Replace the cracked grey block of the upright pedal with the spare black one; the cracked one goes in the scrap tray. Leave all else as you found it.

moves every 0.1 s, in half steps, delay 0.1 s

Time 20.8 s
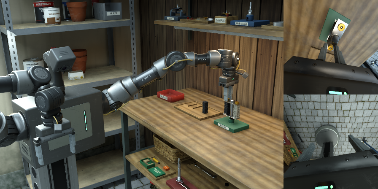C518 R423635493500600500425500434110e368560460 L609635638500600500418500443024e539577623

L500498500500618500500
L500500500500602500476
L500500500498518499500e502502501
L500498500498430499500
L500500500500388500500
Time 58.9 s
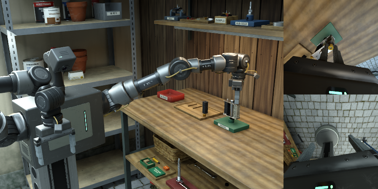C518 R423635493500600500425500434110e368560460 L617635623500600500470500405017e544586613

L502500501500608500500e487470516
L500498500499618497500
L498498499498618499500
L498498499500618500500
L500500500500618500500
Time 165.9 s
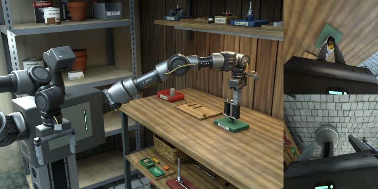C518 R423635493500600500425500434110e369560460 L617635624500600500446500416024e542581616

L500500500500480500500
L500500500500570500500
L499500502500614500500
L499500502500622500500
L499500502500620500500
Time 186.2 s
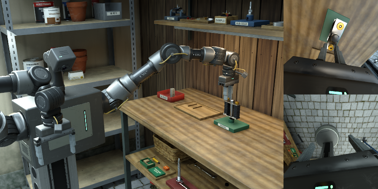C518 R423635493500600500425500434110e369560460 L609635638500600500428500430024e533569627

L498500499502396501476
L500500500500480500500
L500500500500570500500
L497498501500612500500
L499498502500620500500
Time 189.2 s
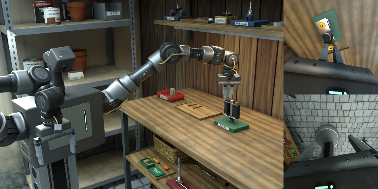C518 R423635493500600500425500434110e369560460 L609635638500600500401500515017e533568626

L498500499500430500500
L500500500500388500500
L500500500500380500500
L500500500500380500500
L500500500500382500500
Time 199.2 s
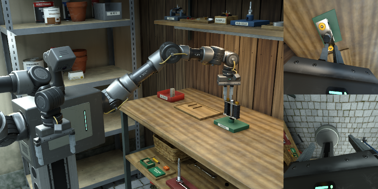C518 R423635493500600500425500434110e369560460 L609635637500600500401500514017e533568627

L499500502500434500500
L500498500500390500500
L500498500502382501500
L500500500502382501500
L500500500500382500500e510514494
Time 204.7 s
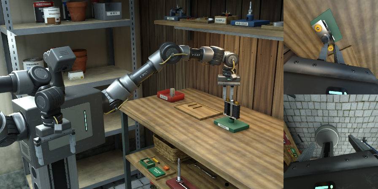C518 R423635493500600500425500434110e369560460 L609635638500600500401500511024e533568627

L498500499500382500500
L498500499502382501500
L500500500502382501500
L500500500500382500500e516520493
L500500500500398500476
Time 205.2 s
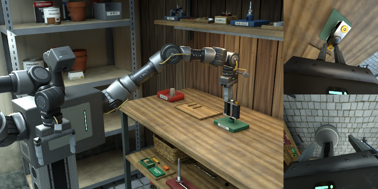C518 R423635493500600500425500434110e369560460 L609635638500600500445500416024e534570626

L499500502500480500500
L499500502500568500500
L498500499500612500500
L498500499502620501500
L498500499502622501500
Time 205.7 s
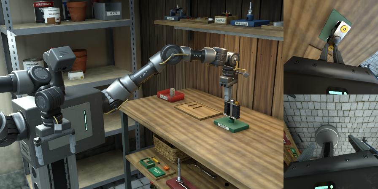C518 R423635493500600500425500434110e369560460 L609635638500600500426500432017e534570626

L498500499500624500500
L498500499500622500500
L498500499500604500510
L498500499500520500507
L500500500500430500500
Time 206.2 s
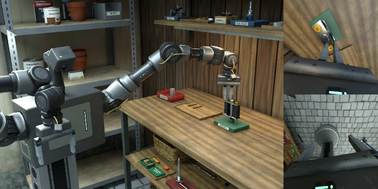C518 R423635493500600500425500434110e369560460 L609635638500600500403500525021e533568626

L500498500500388500500
L499500502500380500500
L499500502500380500500
L500500500500382500500
L500498500500382500500e516520493
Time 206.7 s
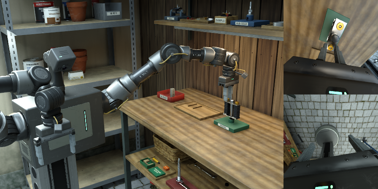C518 R423635493500600500425500434110e369560460 L609635638500600500429500430024e533569626

L500498500500398500476
L498502499500480500500
L500500500502570501500
L498498499500614500500
L498498499500622500500
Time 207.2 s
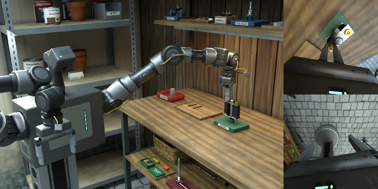C518 R423635493500600500425500434110e369560460 L609636638500600500443500418017e535571626

L498498499500622500500
L498498499500616500500
L498498499500586500500
L498498499500556500500
L498498499500542500500
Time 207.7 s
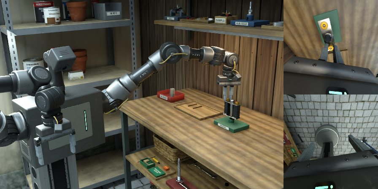C518 R423635493500600500425500434110e369560460 L609636638500600500400500500017e533568626

L498498499500540500500
L498498499500540500500
L498498499500528500510
L498498499500472500507
L500498500500414500500
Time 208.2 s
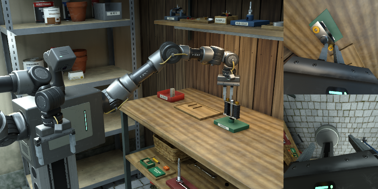C518 R423635493500600500425500434110e369560460 L609635638500600500404500528026e533568627

L500500500500386500500
L500502500500380500500
L500500500500380500500
L500498500500380500500
L500498500502382501500e514520492
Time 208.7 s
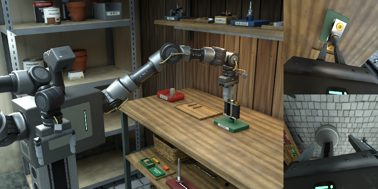C518 R423635493500600500425500434110e369560460 L609635637500600499429500430024e533569626

L500500500502400501476
L498502499500480500500
L499500502500568500500
L498500499500612500500
L498500499500622500500
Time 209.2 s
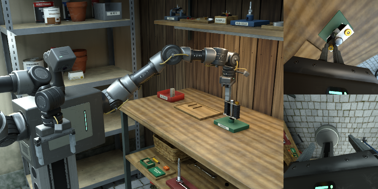C518 R423635493500600500425500434110e369560460 L609635638500600500443500418017e534570626

L498500499500624500500
L498500499500616500500
L498500499500588500500
L500500500500496500500
hold
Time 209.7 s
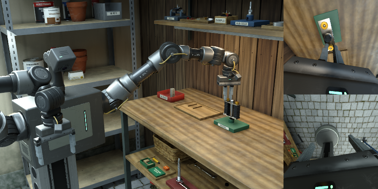C518 R423635493500600500425500434110e369560460 L609635638500600500400500494017e533568626

hold
hold
hold
L500500500500510500500
L500498500500524500500
L500498500500530500500
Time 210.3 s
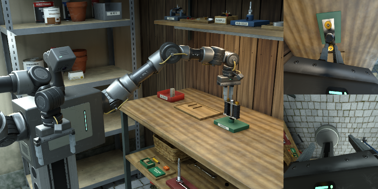C518 R423635493500600500425500434110e369560460 L609635637500600500402500482017e533568626

L500498500500532500500
L500498500500532500500
L500498500500532500500
L500498500500532500500
L500498500500532500500
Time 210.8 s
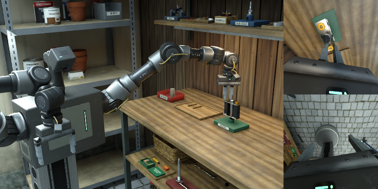C518 R423635493500600500425500434110e369560460 L609635637500600500400500510017e533568627

L500500500501532498500
L500500500501528498500
L500498500500518500500
hold
L500500500500498500500
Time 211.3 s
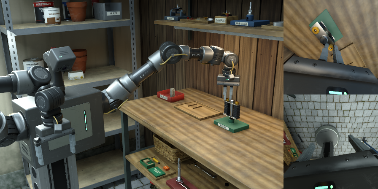C518 R423635493500600500425500434110e369560460 L609635637500600500406500534017e533568626

L500500500500492500510
L500500500500484500500
L500500500500480500507
L500500500500484500500
L500498500500488500500
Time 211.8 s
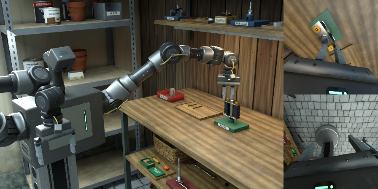C518 R423635493500600500425500434110e369560460 L609636637500600500403500526027e533568627

L500496500500492500500
L500492500500490500500
L498486499500484500500
L497480501500478500500
L498478503500476500500
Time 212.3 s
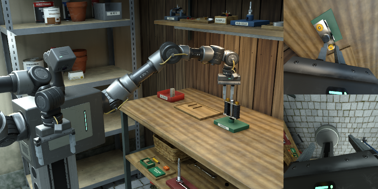C518 R423635493500600500425500434110e369560460 L609634637500600500401500515024e533568627

L496482507500478500510
L488488525500480500500
L479490546500480500523
L470490566500476500500
L463490578500474500519
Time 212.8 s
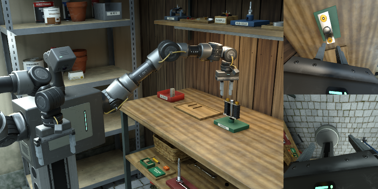C518 R423635493500600500425500434110e369560460 L607630643500600500400500494041e530566629

L462490584500472500500
L463490583500472500508
L468492569500476500500
L474494554502480501500
L482494536502488501500
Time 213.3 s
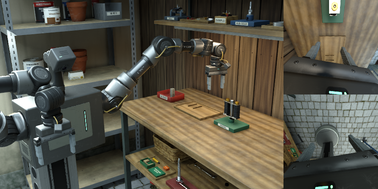C518 R423635493500600500425500434110e369560460 L597627664500600499405500470068e524561639

L490496522502494501500
L495498509500496500500
L499500502500498500503
L500500500
hold
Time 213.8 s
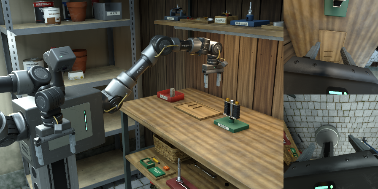C518 R423635493500600500425500434110e369560460 L595626670500600500407500463068e523561642

hold
hold
hold
hold
hold
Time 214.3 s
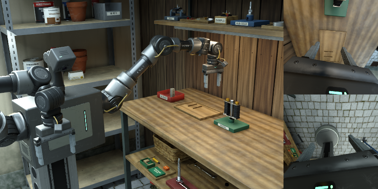C518 R423635493500600500425500434110e369560460 L595626670500600500407500463071e523561641

hold
hold
hold
hold
hold
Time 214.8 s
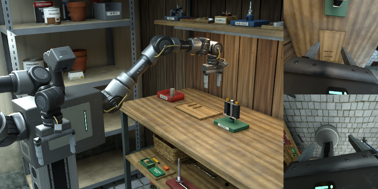C518 R423635493500600500425500434110e369560460 L595626670500600500407500463071e523561641

done
